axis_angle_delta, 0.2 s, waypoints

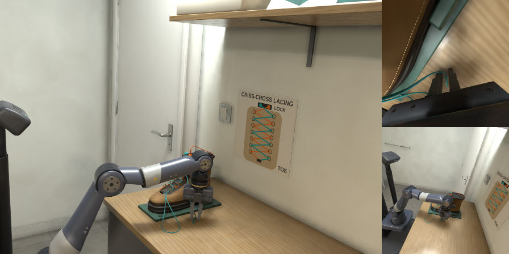R 566 -132 13, -3 3 -100, 80 -60 -4, 17. Base. Camera -205 -1167 642, 56 80 -21, 83 -56 6

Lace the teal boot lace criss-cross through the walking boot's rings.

position: 0.0 0.1 -0.3; rotation: 0.40 0.82 0.40 0.1; gripper: 1.7
base: 0.0 0.0 0.0
